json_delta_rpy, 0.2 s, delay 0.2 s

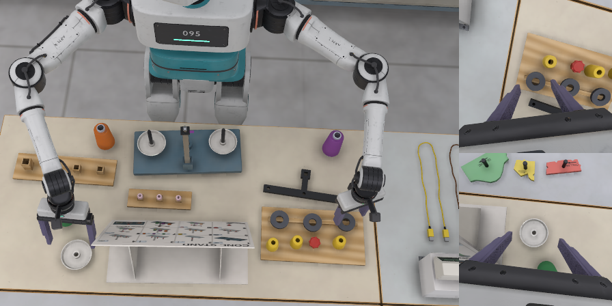R 656 -324 78, 33 -1 -94, -5 -100 0, 116. L 537 497 74, 6 2 -100, 39 -92 1, 76. Base. Camera 1084 93 1677, -42 2 -91, -4 100 4

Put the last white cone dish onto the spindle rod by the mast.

{}
